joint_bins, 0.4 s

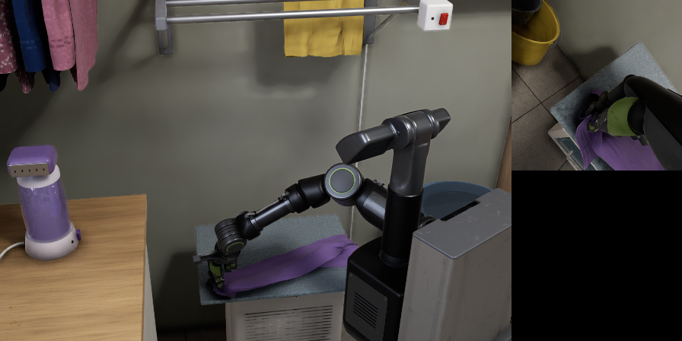R joints 112 -7 48 72 -80 -57 93, 531 110 49, -19 6 -98, 93 -30 -20, 0, tips 16 46 112, 27 57 111, 7 56 116, -12 48 55, -26 45 51. Torso joints 494. Camera -578 814 1149, 70 -52 -50, -60 -80 -1

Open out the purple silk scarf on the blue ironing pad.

130 118 123 129 130 120 158 0 128 128 128 128 128 128 128 128 128 128 128 128 128 128 128 128
